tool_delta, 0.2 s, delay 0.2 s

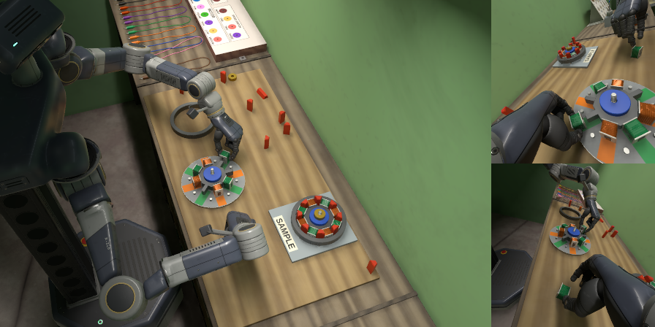R -47 1134 629, -28 96 2, 6 0 100, 18, tips 15 24 124, 15 70 126, 6 43 74, -10 40 66, -22 39 59. L -58 1164 947, -12 96 -25, -91 0 42, 10, tips 15 -29 124, 16 -65 125, 6 -45 63, -10 -43 55, -22 -42 51. Base. Camera 2011, 0 79 62, 100 0 0

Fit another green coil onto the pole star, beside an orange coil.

R491500532500500500503t500498500i500502499m500500500r500500500l500500500 L505500509500507497490t502482495i502517494m500500500r500500500l500500500
